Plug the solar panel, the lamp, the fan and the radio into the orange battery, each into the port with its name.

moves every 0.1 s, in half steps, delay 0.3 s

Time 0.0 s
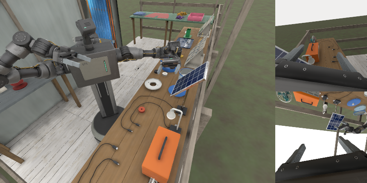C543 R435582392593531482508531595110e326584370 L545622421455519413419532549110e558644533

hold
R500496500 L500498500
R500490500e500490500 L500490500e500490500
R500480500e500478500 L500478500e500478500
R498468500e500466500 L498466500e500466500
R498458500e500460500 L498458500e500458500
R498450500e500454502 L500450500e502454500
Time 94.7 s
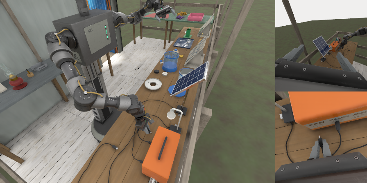C543 R515700360532594484455500411012e438608356 L558567526521519404406532486110e497588621

hold
hold
hold
R506500496
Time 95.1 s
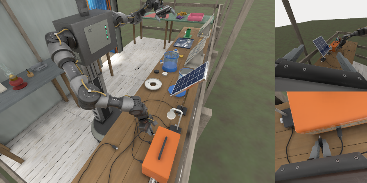C543 R518700358532593484455500411012e440608357 L558567526521519404406532486110e497588621

R511500491500502502500
R515500491
R513500493
R513500493
R515500491
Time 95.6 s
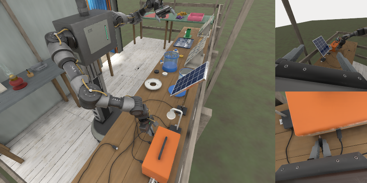C543 R520700357531594484455500411012e443608359 L558567526521519404406532486110e497588621

R517500491
R519500488500500498500
hold
R515500491
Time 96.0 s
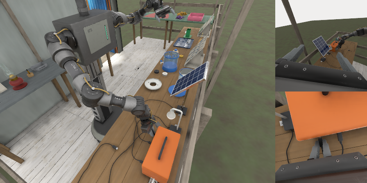C543 R521700356530594485455500411012e445608361 L557567526521519404406532486110e497588621

R506500498
R502500500
R498500500
R496500500
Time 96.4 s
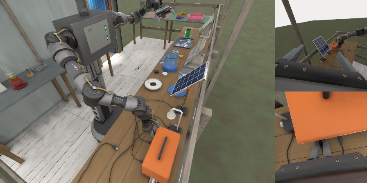C543 R522700356530594485455500411012e446608361 L557567526521519404406532486110e497588621

hold
hold
hold
hold
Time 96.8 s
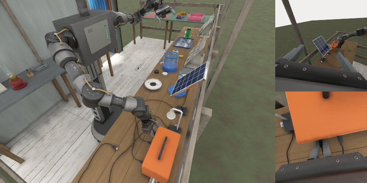C543 R522700356531594484455500411012e444608360 L558567526521519404406532486110e497588621

R498500500500500500522
R496498500
R488484505
R479468508
R459456509
R434456505e446474450
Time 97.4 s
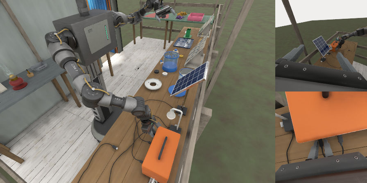C543 R521699356531594484455500411033e443608359 L558567526521519404406532486110e497588621

R411474495
R394494484
R386510477502502502500
R386514475
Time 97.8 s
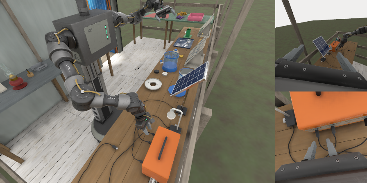C543 R509691357532593484455500411034e432603349 L558567526520519404406532486110e497588621

R386516475
R388518477e401488470
R392520476500502502500e406490477
R398522478e409494485
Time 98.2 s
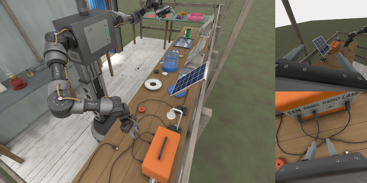C543 R486693352531594484454500411034e411604341 L558567526520519404406532486110e497588621

R406524479e411492489
R414526481e423490494
R430524483e440492497
R447520488
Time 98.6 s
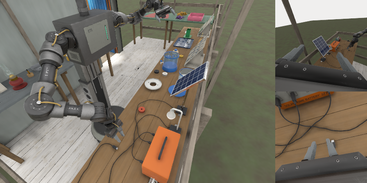C543 R464697347530594484453500412034e392602337 L558567526520519404406532486110e497588621

R471512494
hold
R500500500
hold
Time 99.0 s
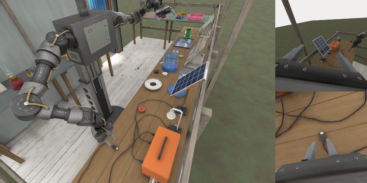C543 R453701345530594484453500412034e382601337 L558567526521519404406532486110e497588621

hold
R506522496500502500500
R511542491
R511548491500502500500
R511538491500502500496
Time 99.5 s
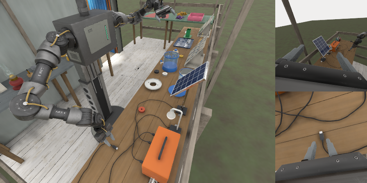C543 R453702345530594484453500412034e383602337 L558567526521519404406532486110e497588621

R508530493
R508522495
R504514498
hold
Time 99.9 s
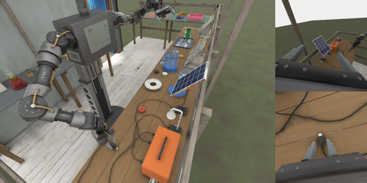C543 R455711343529594484452500413031e387607339 L558567526521519404406532486110e497588621

hold
R500500500500500498470
hold
R498500500500500500500
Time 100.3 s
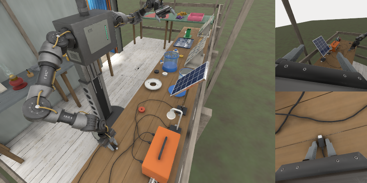C543 R456713342530594484452500412030e388608340 L558567526521519404406532486110e497588621

hold
hold
hold
R512474497
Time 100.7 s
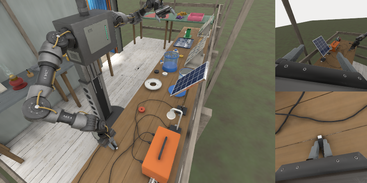C543 R456713342530594483452500412016e387608340 L558567526521519404406532486110e497588621

R526448496
R542428493500498500500e523464486
R556424492
R577432486500498500500
R593452483500498502500
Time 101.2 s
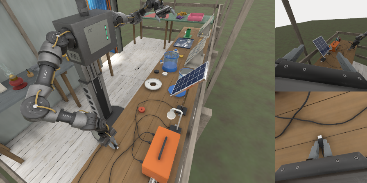C543 R459706342530594483452500412016e389604338 L558567526521519404406532486110e497588621

R607476482500496502500
R609494481
R597508480e590508525
R581516480498498498500e578508526
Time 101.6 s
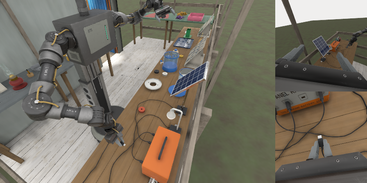C543 R476694339530594484453500411016e403601338 L558567526521519404406532486110e497588621

R566522477498498498500
R552526476
R542520479
R533510483
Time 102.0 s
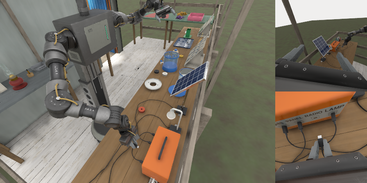C543 R495696335531594485455500411016e420603344 L558567526521519404406532486110e497588621

R519502488
hold
hold
hold
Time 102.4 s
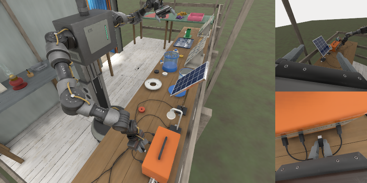C543 R504700331531594484455500411016e428605348 L558567526521519404406532486110e497588621

R500500500
R504500498
R510500493502502500500
R513500491
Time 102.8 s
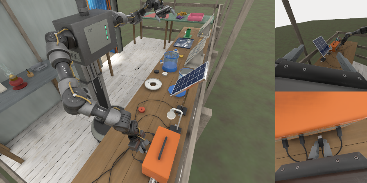C543 R504700330531594484455500411016e428605348 L558567526521519404406532486110e497588621

R515500493
R515500493
R513500493
R515500493
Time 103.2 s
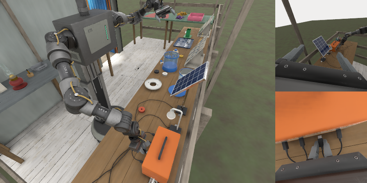C543 R506700329531594485454501411016e431606350 L558567526521519404406532486110e497588621

R519500488
R519500488
R519500490 L504502498
R510500495
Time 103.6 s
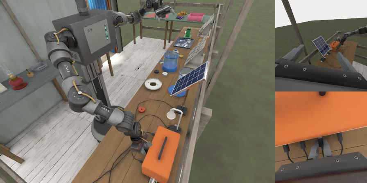C543 R507700328530594485455501411016e434605352 L557567526521519404406532486110e497588621

R504500498
R500500500
R498500502
R496500502
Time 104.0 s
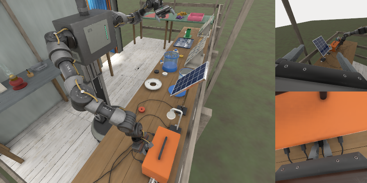C543 R508700328530594485454500411016e435606352 L557567526520519404406532486110e496588621

hold
hold
R498500502500498502518
R498498502
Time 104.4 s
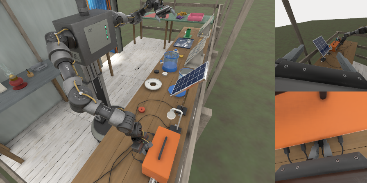C543 R508700328531594485454500411016e433606351 L558567526521519404406532486110e496588621

R492486505
R483472507
R471454512
R459442519500500500511e445466458 L498498498
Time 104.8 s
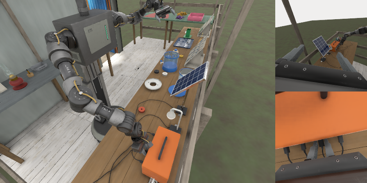C543 R508699328530594485455500411034e433605351 L558567526521519404406532486110e496588621

R450434524e436460457
R440434529502500500511e433464461
R436434533e431464465
R432434533500500500510
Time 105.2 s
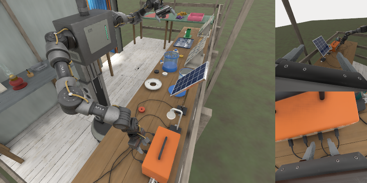C543 R502689331530594484455500411045e422599343 L558567526520519404406532486110e497588621

R434438533 L500500500
R440444531502500502504
R452456524
R467470517
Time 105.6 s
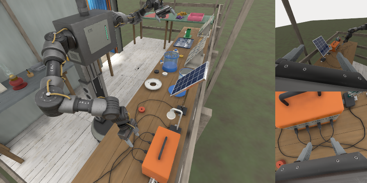C543 R488676338531594484455500411066e408592336 L558567526520519404406532486110e497588621

R483484509500500500500
hold
hold
hold
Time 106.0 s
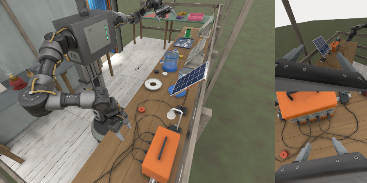C543 R480668342531594485455500411070e402588334 L558567526520519404406532486110e497588621

hold
hold
hold
hold
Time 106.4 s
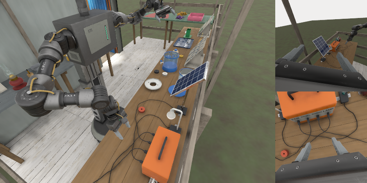C543 R479667343531594485455500411070e402588334 L558567526521519404406532486110e497588621

hold
hold
hold
hold
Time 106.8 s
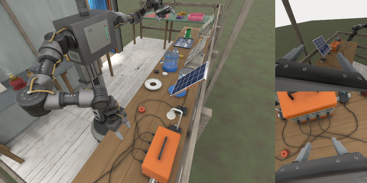C543 R479667343531594485455500411070e402588334 L558567526521519404406532486110e497588621

hold
hold
hold
hold
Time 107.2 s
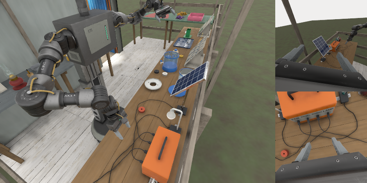C543 R479667343531594485455500411070e402588334 L558567526521519404406532486110e497588621

done
